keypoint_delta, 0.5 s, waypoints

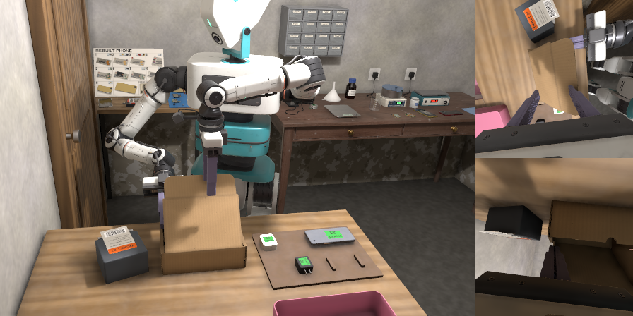R -180 714 1043, 15 34 -93, 99 -3 15, 2. L -53 581 1050, 0 100 0, -18 0 98, 76. Base. Camera 818, 2 43 90, 100 -4 0

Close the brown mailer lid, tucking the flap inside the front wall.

R501499500503501500494501499 L499552513498500505500500496 B500500500
